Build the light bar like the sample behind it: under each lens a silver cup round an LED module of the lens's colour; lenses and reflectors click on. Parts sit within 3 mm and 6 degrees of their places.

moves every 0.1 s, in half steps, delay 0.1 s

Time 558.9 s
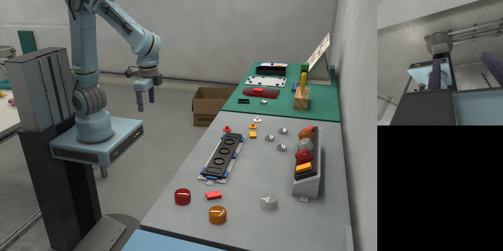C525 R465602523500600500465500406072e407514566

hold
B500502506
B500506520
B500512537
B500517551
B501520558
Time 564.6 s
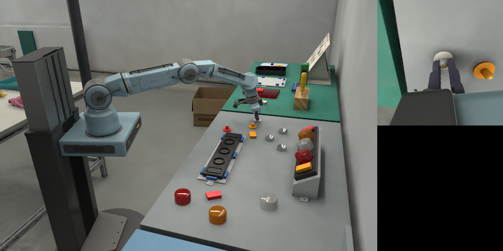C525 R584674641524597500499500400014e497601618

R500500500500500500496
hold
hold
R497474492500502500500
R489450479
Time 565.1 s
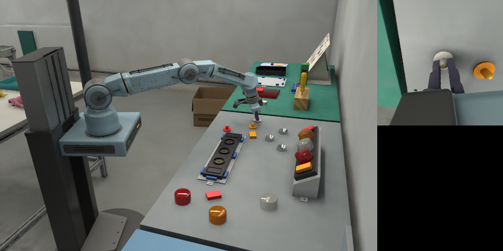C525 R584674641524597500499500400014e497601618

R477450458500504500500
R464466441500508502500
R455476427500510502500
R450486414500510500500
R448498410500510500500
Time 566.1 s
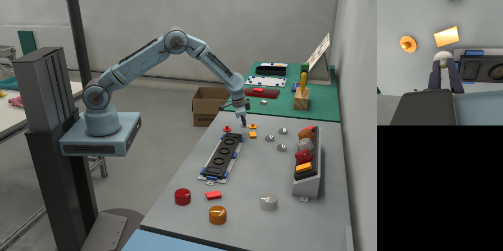C525 R560663601524597496483500401014e487562598

R446500408500512502500
R446500410500510500500
R448500410500510500500
R446500410500510500500
R446500410500510500500
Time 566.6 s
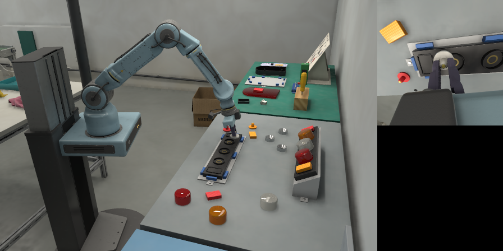C525 R545663576523597494473500404014e481553584

R448502412500510500500
R455506423498510502500
R466508442
R480508467500504500500
R493504487
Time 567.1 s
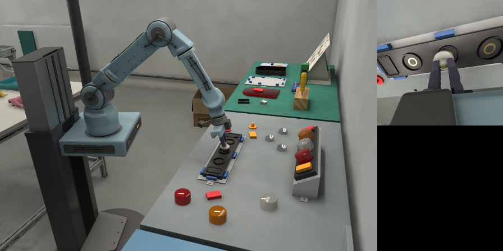C525 R533665556523597492466500406014e475549571

hold
hold
hold
R502506498
R502514496
R502516496
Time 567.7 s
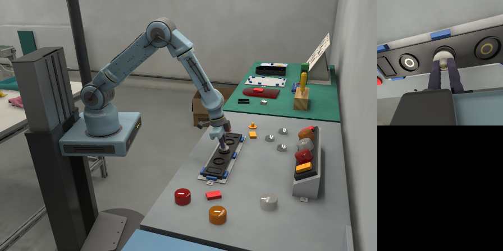C525 R533665555523597492465500406014e475550570

R500512498
R500508500
R500504500500500500510
R500500502
R502500504
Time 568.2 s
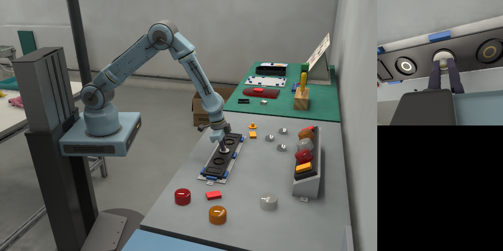C525 R533668555523597492465500406014e477552569

hold
hold
hold
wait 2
R503474508
R513454521500500502500e481476509
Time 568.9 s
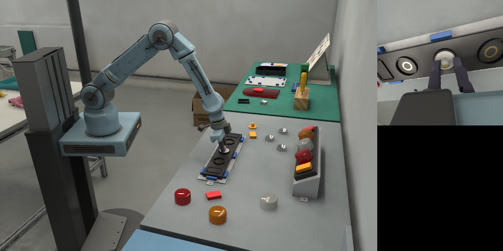C525 R533668556522597492465500406024e477552570

R531466550502500506500e500492526
R549492578503500508500
R558504594503500508500
R556506592503500508500
R556508590503500508500
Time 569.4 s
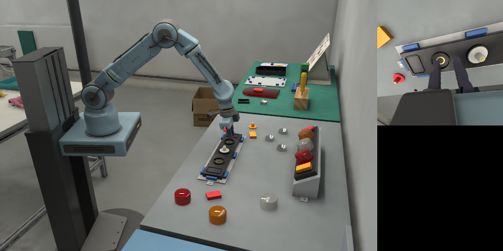C525 R544662573517598494465500406024e479552579

R556508592503500510500
R556506594503500510500
R556508590503500508500
R556508590503500508500
R556506588503500508500
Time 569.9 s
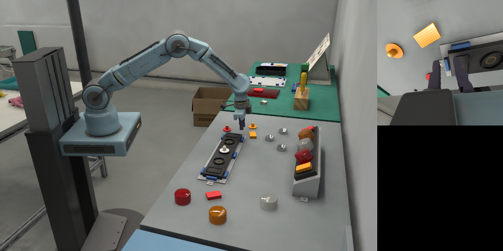C525 R560664599508600497465500406024e489565593

R552506584504500506500
R549506578504500506500
R541506567504500506500
R534506555502500504500
R522502536502498502500
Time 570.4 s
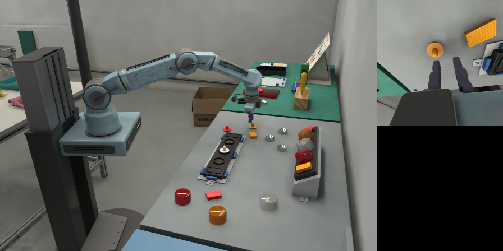C525 R573666620501600499465500406024e496586605

R509500515
hold
hold
R502504500
R502518498
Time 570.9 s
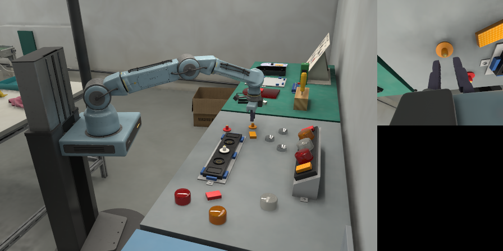C525 R575666623500600500466500406024e498594608

R502532496
R500536498
R500532500
R500522500
R500510498500500500487
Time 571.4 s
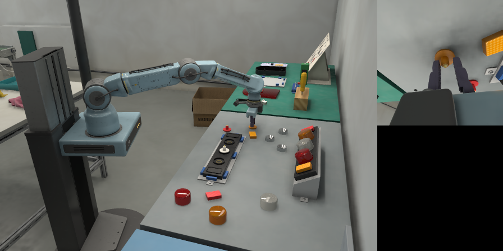C525 R575674623500600500465500406024e499598608

hold
hold
hold
hold
hold
R496476494
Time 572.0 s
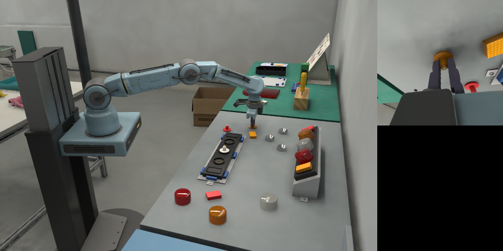C525 R575674622500600500465500406014e499599608

R489454485
R474448464
R460460443
R449474430
R443488424
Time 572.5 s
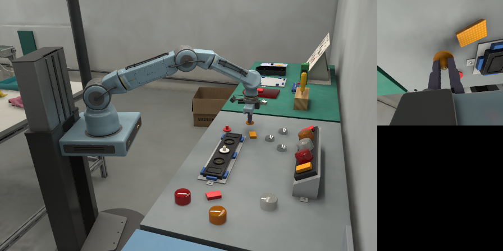C525 R568664613500600500465500406014e495583603

R443500424
R443502422
R443502422e476452446
R441502422e476458444
R443502422
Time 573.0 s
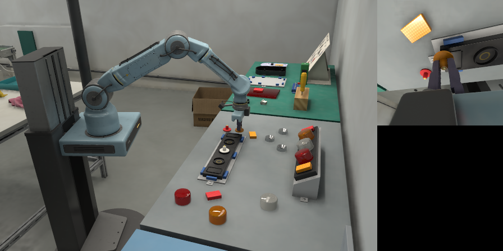C525 R552664591500600500465500406014e489565589

R445502426
R456502439
R467500456
R484500477
hold
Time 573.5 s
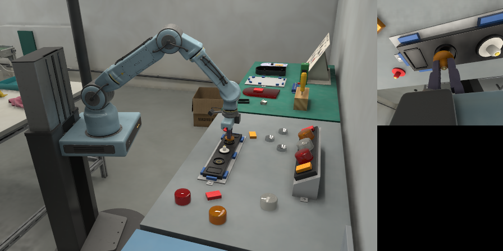C525 R540665575500600500465500406014e483557578

hold
R500510500
R500518500
R500520500
R502514500
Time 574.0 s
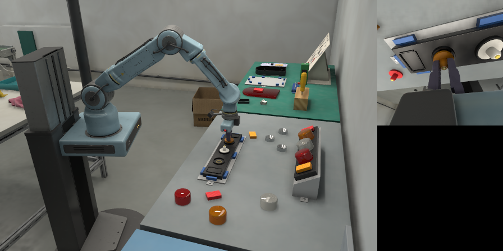C525 R540667575500600500465500406014e483558577

R500508500
R500504500500500500510
R500502502500500500509
R502502504
hold
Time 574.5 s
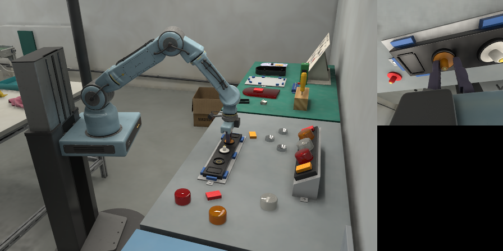C525 R540669575500600500465500406023e484559577

hold
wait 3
R501472508500504500500
R503452520500510500500
R503466546500522500500
R505494569500534500503
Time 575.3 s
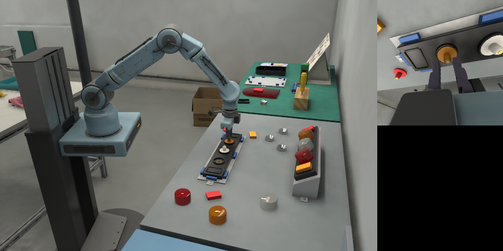C525 R541663578500600500462500408023e482556580

R506506581500538500500
R506508581500538500500
R507510579500538500500
R507510579500538500500
R504508580500538500500
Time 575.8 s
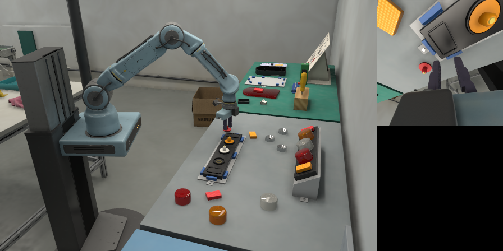C525 R542664598500600500433500426026e483557596

R505508577500536500500
R504508562500530500500
R505506544502520500500
R502502524502510500500
hold
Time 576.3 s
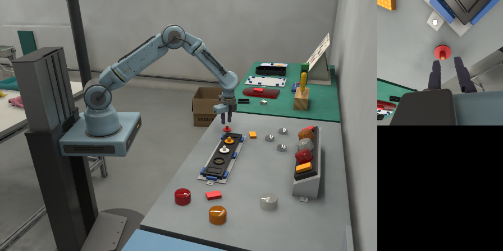C525 R544666616500600500414500449026e483561611

hold
R500500498500500500500
R500502500
R502516498
R502532496
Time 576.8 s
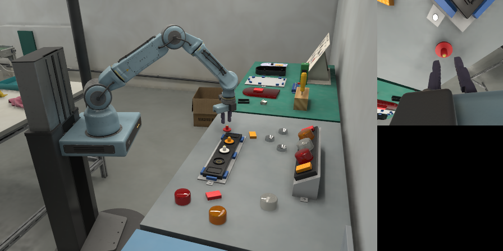C525 R544666617500600500413500451026e483561611

R500538496
R500532500
R500520500
R500510500500500500485
hold
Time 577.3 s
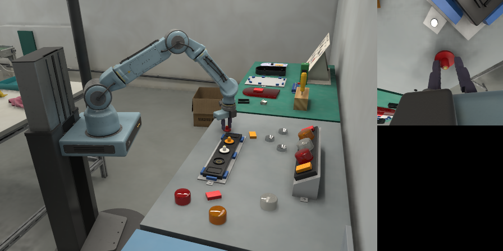C525 R544674617500600500413500451026e486566611

R498500500
hold
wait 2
R500500500500500500496
hold
hold
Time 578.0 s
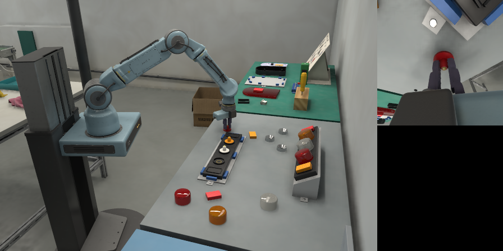C525 R544674617500600500413500451014e486566611

R500470500
R498438494
R494420472
R490424443
R484450415
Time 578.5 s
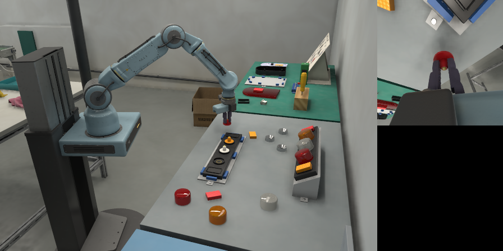C525 R543663614500600500413500451014e482559609

R479478398
R477496392
R478500390
R478500390
R478500390e491490429
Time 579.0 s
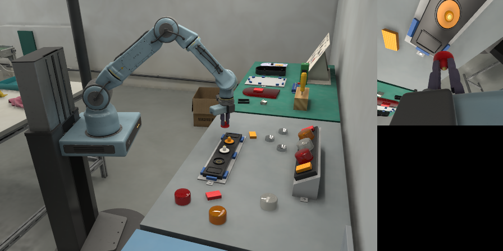C525 R538657587500600501413500451014e478550593

R476500390
R478500390
R478500390
R478502390
R477510392498500500500
